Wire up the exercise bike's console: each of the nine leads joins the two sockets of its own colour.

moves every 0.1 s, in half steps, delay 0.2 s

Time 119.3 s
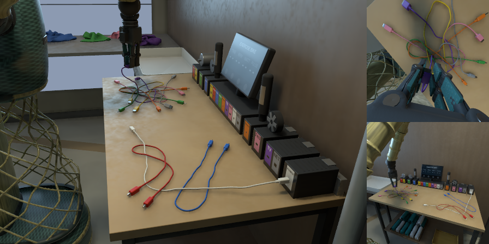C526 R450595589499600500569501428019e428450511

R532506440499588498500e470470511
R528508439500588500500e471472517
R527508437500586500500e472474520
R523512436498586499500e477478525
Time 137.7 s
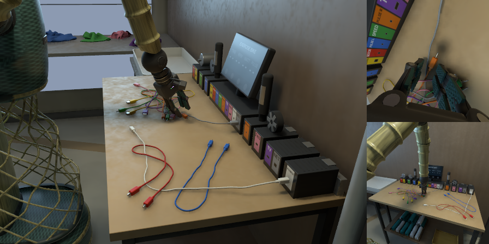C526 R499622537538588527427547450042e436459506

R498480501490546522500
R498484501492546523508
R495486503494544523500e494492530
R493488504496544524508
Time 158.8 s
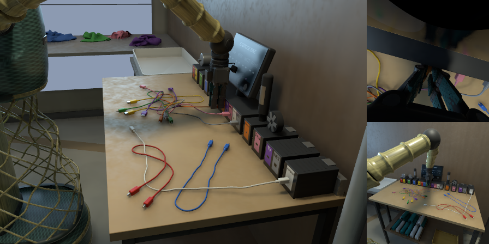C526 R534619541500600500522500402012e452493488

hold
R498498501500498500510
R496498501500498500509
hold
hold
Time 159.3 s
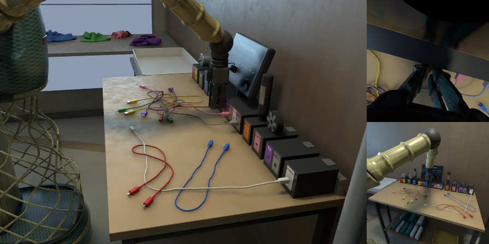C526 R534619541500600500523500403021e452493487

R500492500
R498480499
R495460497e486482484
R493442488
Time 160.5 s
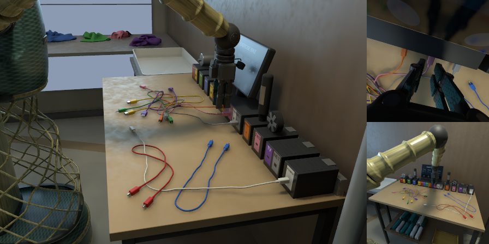C526 R537613522500600500523500403024e447493475

R499520502
R498514499
R500510500
hold
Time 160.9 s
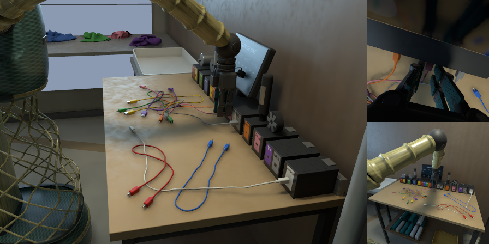C526 R538619522500600500523500403024e449496476

R499500502
hold
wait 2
R500500500500500500476
hold
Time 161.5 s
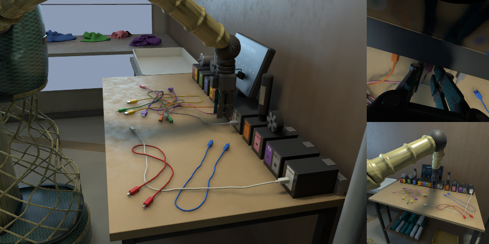C526 R538619522500600500523500403024e449496477

R503500503
R507500504
R513500505
R519500505
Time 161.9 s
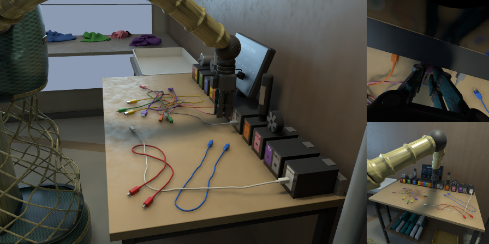C526 R538620522500600500523500403016e449496477

hold
hold
R506500502
R498500501
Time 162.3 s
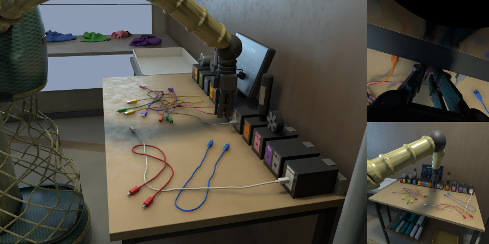C526 R538620522499600500523500403016e450497478

R496500501
hold
R498498501500500500500
hold
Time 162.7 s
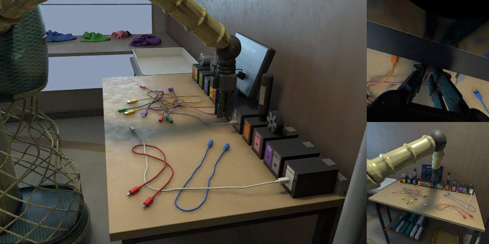C526 R538620522500600500523500403016e449496477

R498498501500500500510
R498498501500500500509
hold
hold
R499498502
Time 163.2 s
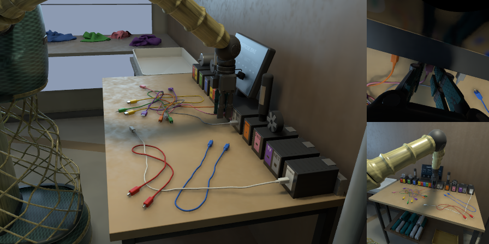C526 R538619522500600500522500403025e449495477

R498486501e496498493
R492470500500502500500
R478452496500512500500
R462444494500526500505
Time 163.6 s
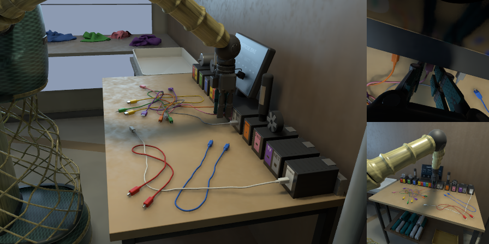C526 R538618522500600500522500403025e448494476

R437456494500546500500
R420476492499566502509e457432491
R413488492499576502500e460434502
R416494497499580502505e463432515
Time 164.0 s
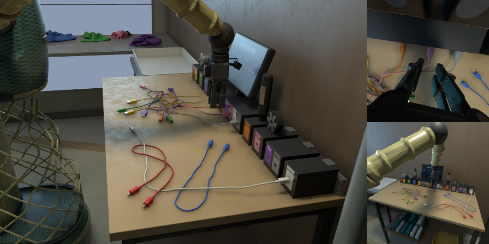C526 R527608521501600500496500400033e440481473

R421498502499580502500e470436529
R426500506498580501505e475438541
R431502505498580501500
R431502505500580500505
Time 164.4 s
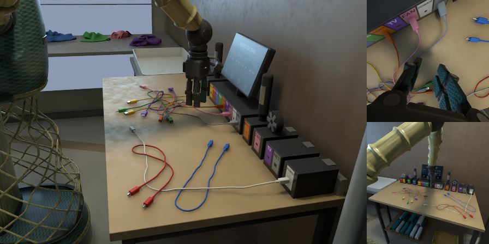C526 R510607520500600500441501419043e433466479

R431502505500580500500
R431502505499580502505e477452564
R433512505499576502500e483462564
R435522504499568502500e494474563
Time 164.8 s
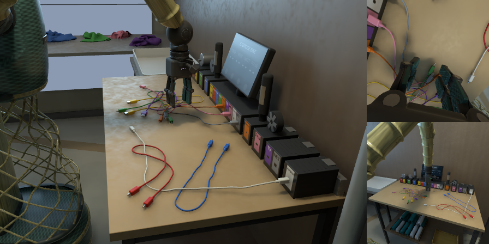C526 R495608521501600500405501468053e428454493

R454532503500546500500e506490547
R472534503500522500500
R487526501
R496512501
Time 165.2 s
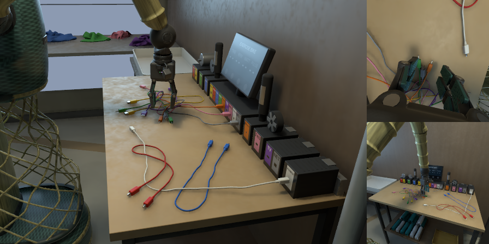C526 R483613522501600500400501510055e428451503

R498504501
hold
hold
hold
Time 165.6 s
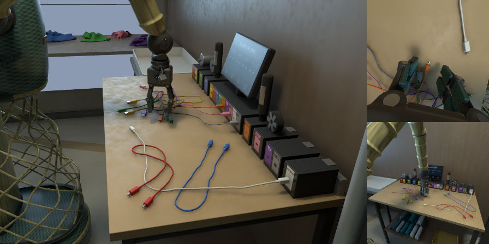C526 R482616522500600500401500511056e429452504

R498506493500502500467
R496514484500502500466
R494526476500502500500
R493536469500502500500
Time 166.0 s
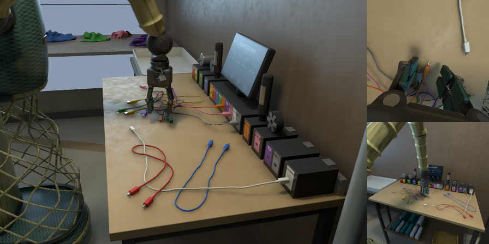C526 R481617521500600500401500512037e430453503

R495540478
R498538491
R497524505
R492510514
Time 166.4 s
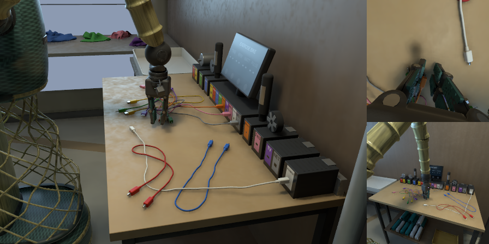C526 R481626516500600500401500512021e434458502

R491502518
R492500516
hold
hold
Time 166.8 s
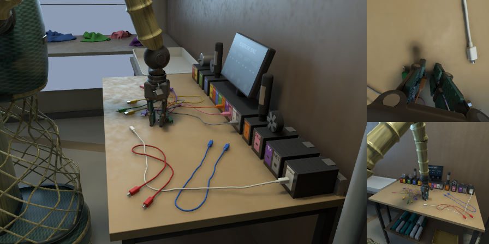C526 R479627519500600500401500512021e436459506

R500500500500502500478
Re500502494
hold
hold
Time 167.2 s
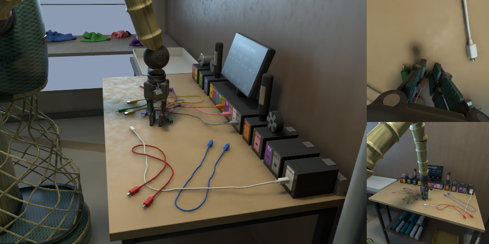C526 R479627519500600500401500513012e436459506

hold
hold
R499484502500498500500
R498466506500492500500
R501444519500476500500
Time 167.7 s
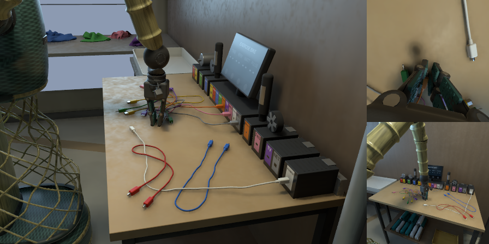C526 R479627519500600500401500513012e435458505

R502430533500458500500
R504426555499442502500e461468473
R507432570499432502500e470478472
R508440581500428500500e479488476
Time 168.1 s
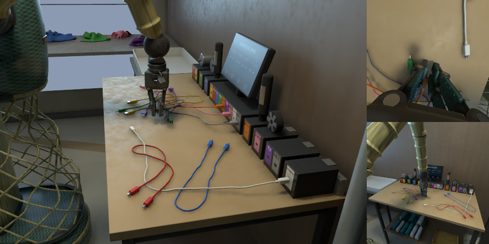C526 R479614525500600500400500490012e427450502

R505446586502428501500
R504448588502428501500
R504450590502430501500
R503454592502430501500e509510490
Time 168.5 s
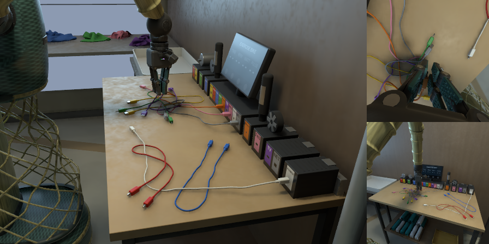C526 R481602542500600499420500440012e423448498

R501458593502430501500e515516491
R498462595502430501500e518518501
R496466596502432501500e523520508
R491470599500432500500e527522515
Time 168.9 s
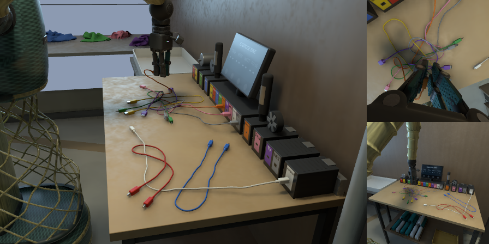C526 R481592562500600500462500408012e426451498

R488476600500432500500
R485482599502430501500
R480486600501430502500e533528531
R476492599502432501500e536530538
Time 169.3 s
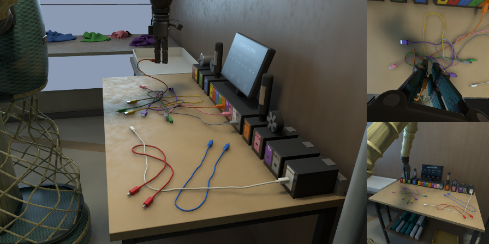C526 R479586583500600499513499401012e432455504

R474500599502432501500e536532544
R472504598502432501500e535534548
R469506597502430501500e534536552
R467510595502430501500e533536556
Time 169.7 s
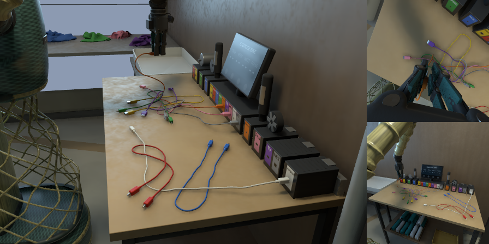C526 R474584605500600499561499420012e439462514

R463516594502430501500e532540560
R461520593502430501500e530542561
R459522593502430501500e529546563
R458526590502430501500e527546565
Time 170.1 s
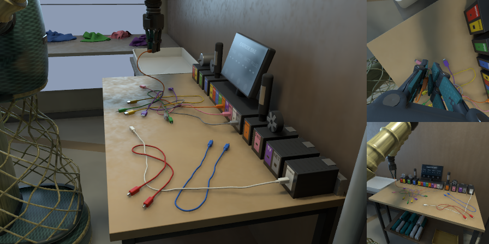C526 R467587626500600500593500462012e446470527

R457530588502430501500e524548568
R455532585502428501500e522550568
R452532583502428501500e517552569
R446536579502428499500e513552568
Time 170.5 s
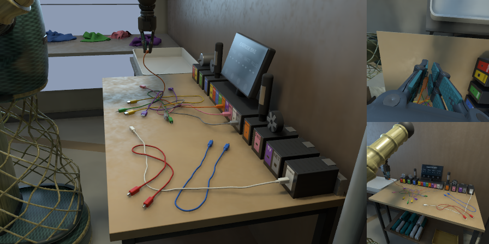C526 R458593645499600500599501515012e451480542

R442538574502426499500e510548567
R434544557500424500500e509548560
R428548539500424500500e508546548
R424550505502426501500e509536521
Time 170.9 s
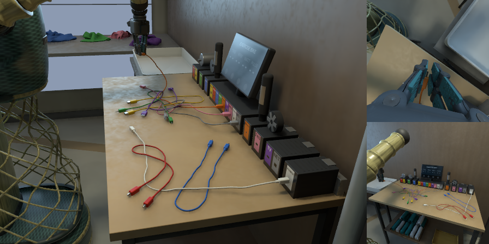C526 R446601662500600500576500565012e454491557

R425546472502426501500e514530493
R434540444502426501500e518524470
R445536426500428500500e517516459
R449536419499432502500e516512455
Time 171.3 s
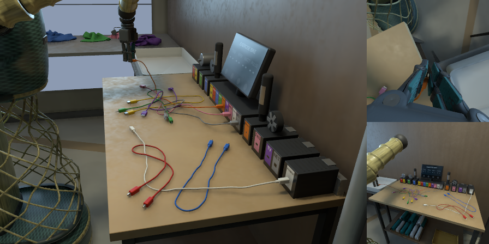C526 R430612661500600500529500596012e456498557

R453538420499438502500e513512458
R460540432500450500500e512516468
R468544446498462499500e511522482
R483536469498478499500
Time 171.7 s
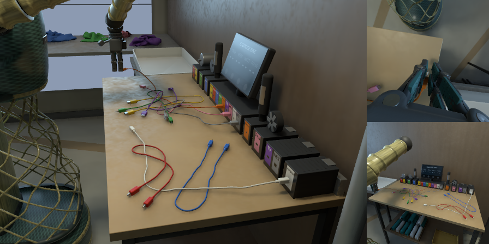C526 R419620644500600501480499598012e459501549

R493526488500492500511
R497512497
hold
hold
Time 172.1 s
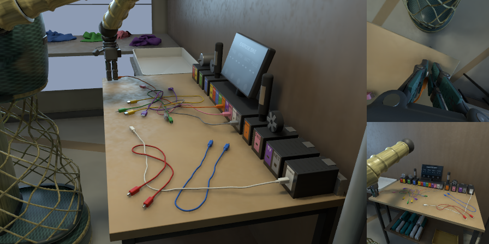C526 R416627638500600500467500594021e460504548

hold
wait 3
R500484500
R500466500498502499500
R503444495498506499500e494468476
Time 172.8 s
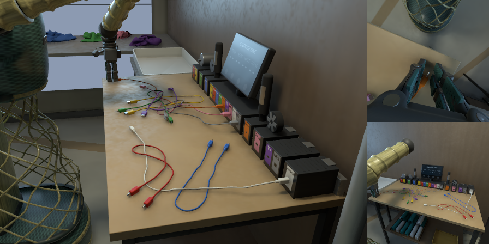C526 R416627638500600500467500594023e460503548

R506434485499514502504
R514450462499536502500
R522476438500558500504e495468433
R527490420500572500500e494472420
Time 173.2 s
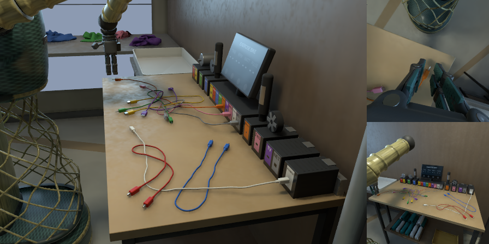C526 R418614634500600500481500598027e458494540

R531494413500580500504e489468416
R532494409498584499500e488472412
R529494411498586499504e486476412
R531494411498584499500e481476413
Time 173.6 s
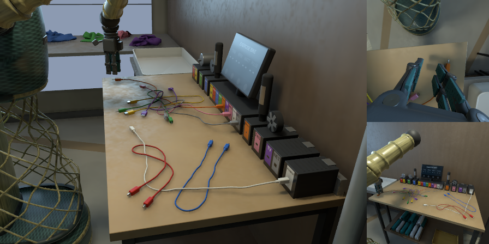C526 R423612618500600500530500595034e456488522

R532494409498584499503e476474411
R532494409498584499500e472476410
R531494411498584499503e469480411
R531496411498584499500e467482411
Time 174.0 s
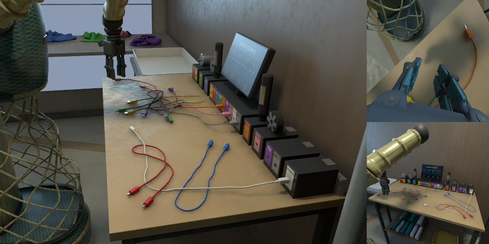C526 R429611599500600500581500558041e451483501

R532494409498584499504e463484410
R532494409498584499500e459486411
R531494411498584499503e457490412
R531494411498584499500e452492413
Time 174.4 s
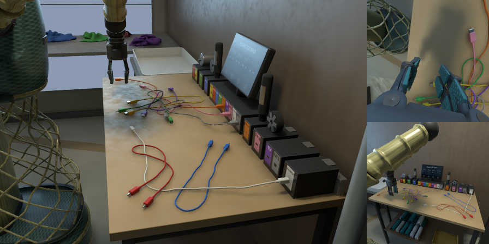C526 R437610576500600500600500491049e443480481

R531496411498584499503e452496415
R531504413498580499500e454502422
R530512417498572499500e460508432
R522526438498548499500e478514457
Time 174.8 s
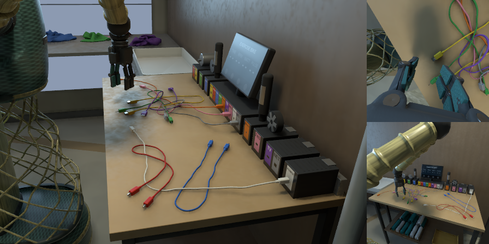C526 R443609560499600500580501440055e433480462

R514534462498522499500e497516481
R506526485498506499500e505512497
R503512497e506504502
Re503502503
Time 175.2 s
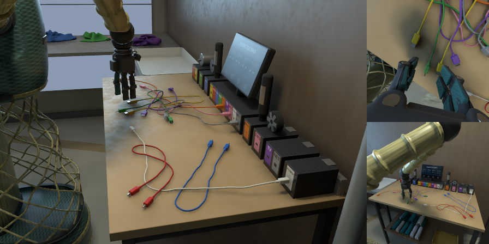C526 R447615548499600501558501419055e430484455

hold
R500500500
hold
hold
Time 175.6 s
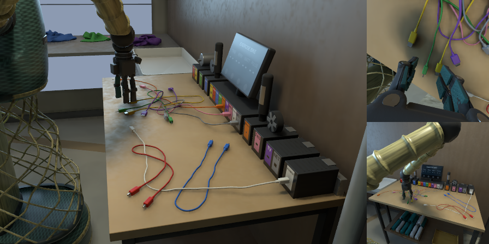C526 R447616547499600500559500419055e430484455

R498512501500502500470
R498528501500502500469
R497544503
R497550503501502498482e528528518
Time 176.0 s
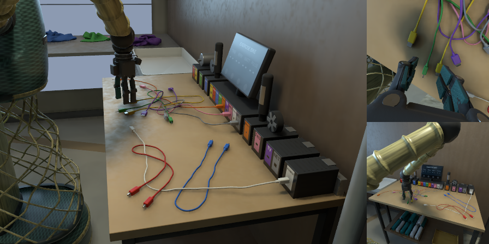C526 R446619547499600500558500418041e432485456

R498540501e522526510
R498524499e513518507
R498510501500500500500
hold
